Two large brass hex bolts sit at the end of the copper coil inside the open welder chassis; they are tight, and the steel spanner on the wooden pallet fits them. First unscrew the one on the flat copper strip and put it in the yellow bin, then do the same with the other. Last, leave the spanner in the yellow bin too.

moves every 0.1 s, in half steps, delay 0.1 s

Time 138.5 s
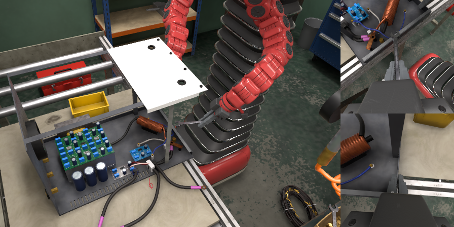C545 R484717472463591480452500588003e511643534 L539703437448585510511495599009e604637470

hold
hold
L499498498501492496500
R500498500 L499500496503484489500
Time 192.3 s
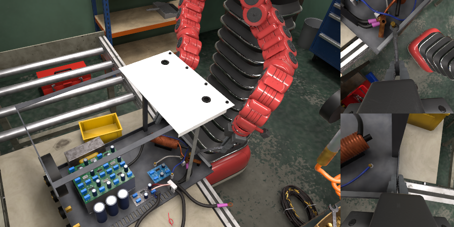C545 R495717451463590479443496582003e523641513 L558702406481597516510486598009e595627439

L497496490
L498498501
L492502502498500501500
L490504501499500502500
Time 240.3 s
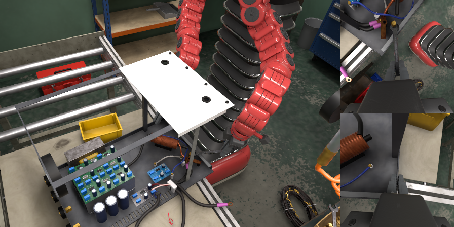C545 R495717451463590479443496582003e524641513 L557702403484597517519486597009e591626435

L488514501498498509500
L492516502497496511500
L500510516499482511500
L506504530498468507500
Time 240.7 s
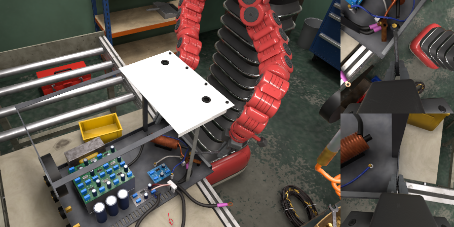C545 R495717450463590479443496582003e524641513 L555704403480596517520487597009e591628435

L504500540499456504500
L501498543501452502500
L497498544502452501500
L495498543501452502500
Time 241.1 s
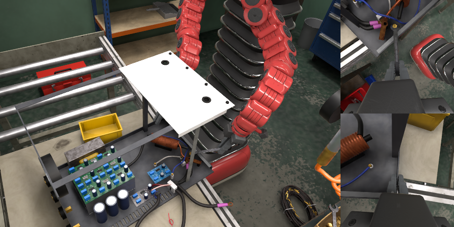C545 R495717450463590479443496582003e524641513 L556705409474596510498489599009e598630444

L492498541501452502500e525504554
L488498542501452502500
L486498541501452502500
L484498540501452502500
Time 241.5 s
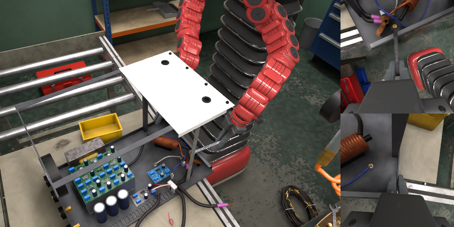C545 R495717450463590479443496582003e524641512 L555705416472596502470489595009e603631455

L481500538502452501500
L477498537502452501500
L474500536501452502500
L471498532501452502500
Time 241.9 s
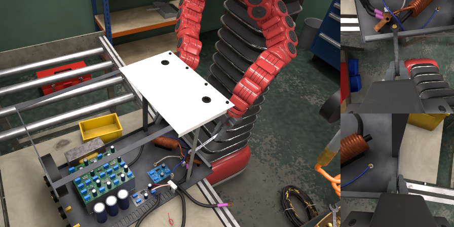C545 R495717450463590479443496582003e524641512 L552705423472596494444488582009e603633464

L471500530501452502500
L470500527501456502500
L480500518501468502500
L489500507
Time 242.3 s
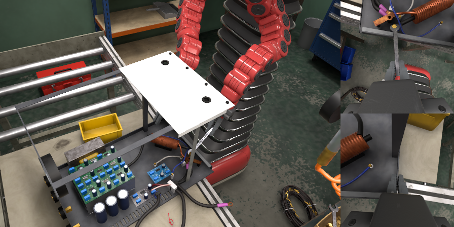C545 R495717450463590479443496582003e524641512 L547705429474596486423488563009e599636474

hold
hold
hold
L504488499505506497500
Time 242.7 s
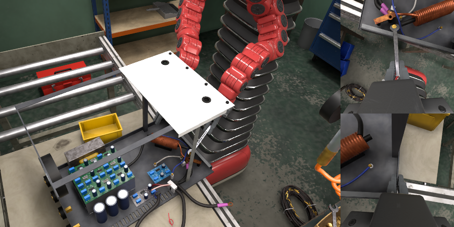C545 R495717450463590479443496582003e524641513 L546705430474596485419487557009e598637476

L510478497511512495500
L521476494511524495500
L532482489505534497500
L535492483501542498500
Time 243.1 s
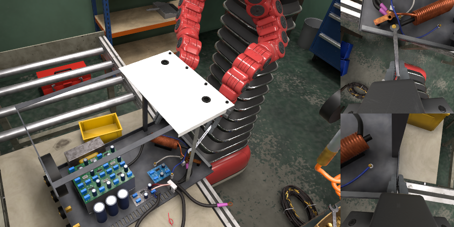C545 R495717451463590479443496582003e524641513 L547703429476597492423486562009e598636471

L532496473499544498500
L528496466499544498500
L524494465498544499500
L522498465498542499500
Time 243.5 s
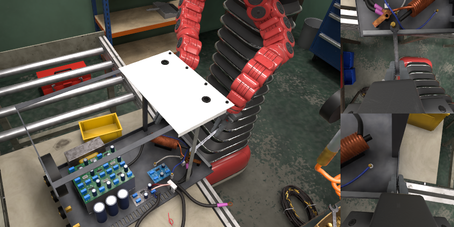C545 R495717451463590479443496582003e524641513 L553702425475597500443485581009e602632463

L519496464498542499500
L516496460498544499500
L514496461498544499500
L512496460497544497500
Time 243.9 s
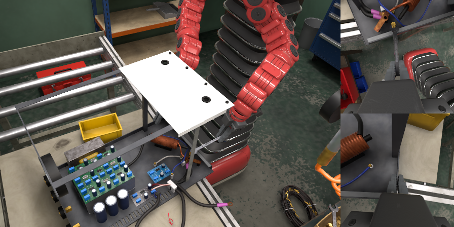C545 R495717451463590479443496582003e524641513 L556702418476597507466485593009e602630453

L508496459498542499500
L506496459496542499500
L501496458496542499500
L499494457495544497500
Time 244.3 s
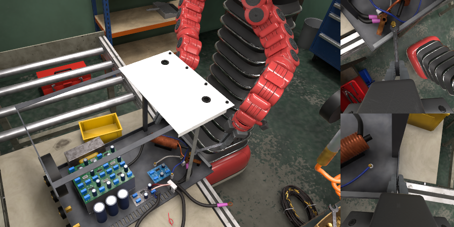C545 R495717451463590479443496582003e524641513 L558702411479597513493485599009e598628443

L496496462498540499500
L495494474498528499500
L497496490
L498500499
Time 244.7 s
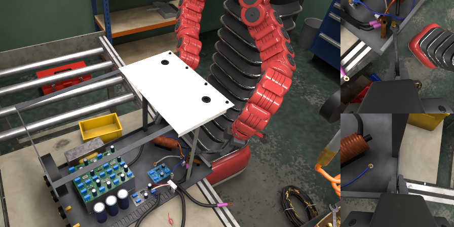C545 R495717451463590479443496582003e524641513 L557702403483597517518486597009e591626435

L494502502
L490506503501500502500
L488508501499500504500
L488514501498498509500
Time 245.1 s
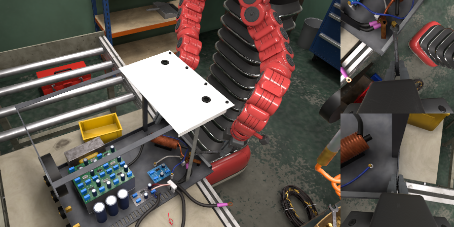C545 R495717451463590479443496582003e523641513 L557702403484597517520486597009e591626434

L492516502497494513500
L500510515499482511500
L505504528498468507500
L504498540499456502500
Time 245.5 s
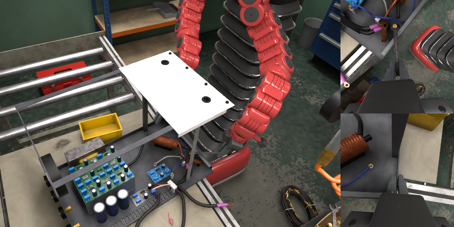C545 R495717450463590479443496582003e524641513 L555705404477596517518487598009e592629436

L502498545499452502500
L497498544501452502500
L495498545501452504500
L492498541503452503500e524504552
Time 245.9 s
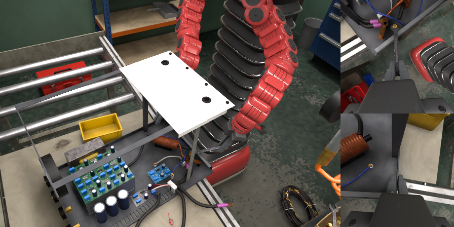C545 R495717450463590479443496582003e524641513 L556705411473596508491489599009e599631447

L488498542501452502500
L486498541501452502500
L484498540501452502500
L481500538502452501500
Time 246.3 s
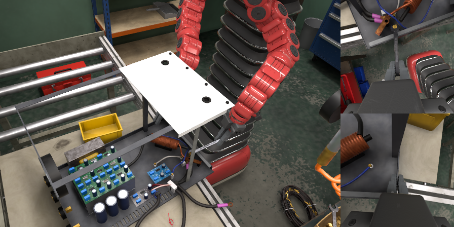C545 R495717450463590479443496582003e524640512 L554705418471596500463489592009e603631457

L479500537502452501500
L474500536501452502500
L472498534501452502500
L469498531501452502500
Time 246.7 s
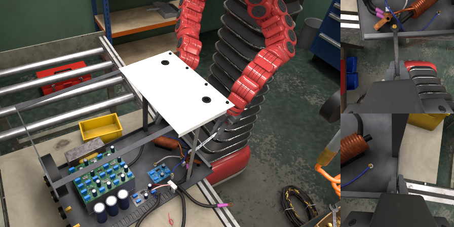C545 R495717450463590479443496582003e524640512 L551705425472596492438488578009e603633467

L470500527501454502500
L478498518501468502500
hold
hold
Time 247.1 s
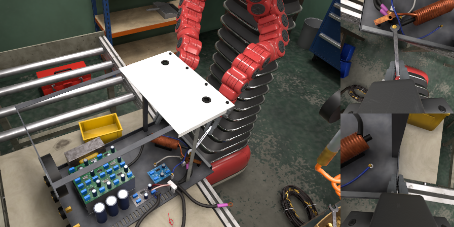C545 R495717450463590479443496582003e524640512 L546705430475596485420488559009e598637475

hold
L504488499507506496500
L510476497514512492500
L521474492514524492500
